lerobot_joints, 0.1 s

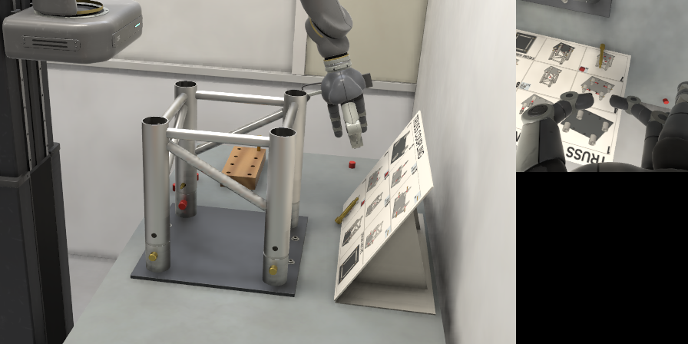R joints -23 54 -3 100 -49 20 -39, 656 152 189, 31 -15 -94, -9 98 -18, 24, tips 0 -25 158, 30 124 157, 0 22 160, -30 122 159. Torso joints 979. Base. Camera 629 -1359 775, -12 91 -41, 99 15 4
{"j1.pos": -22.9, "j2.pos": 53.6, "j3.pos": -2.9, "j4.pos": 99.9, "j5.pos": -49.2, "j6.pos": 20.1, "j7.pos": -39.1, "grip.pos": 16, "thumb_x.pos": 0.0, "thumb_y.pos": -25.2, "thumb_z.pos": 158.1, "index_x.pos": 30.3, "index_y.pos": 124.1, "index_z.pos": 157.3, "middle_x.pos": 0.0, "middle_y.pos": 22.3, "middle_z.pos": 160.0, "ring_x.pos": -30.3, "ring_y.pos": 122.3, "ring_z.pos": 159.2, "t1.pos": 979.0, "forward.pos": 0.0, "left.pos": 0.0, "turn_left.pos": 0.0}

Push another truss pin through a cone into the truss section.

{"j1.pos": -23.2, "j2.pos": 54.7, "j3.pos": -3.5, "j4.pos": 99.4, "j5.pos": -49.3, "j6.pos": 19.1, "j7.pos": -38.3, "grip.pos": 16, "thumb_x.pos": 0.0, "thumb_y.pos": -25.0, "thumb_z.pos": 158.1, "index_x.pos": 30.3, "index_y.pos": 123.7, "index_z.pos": 157.3, "middle_x.pos": 0.0, "middle_y.pos": 22.7, "middle_z.pos": 160.2, "ring_x.pos": -30.3, "ring_y.pos": 125.6, "ring_z.pos": 155.9, "t1.pos": 979.0, "forward.pos": 0.0, "left.pos": 0.0, "turn_left.pos": 0.0}
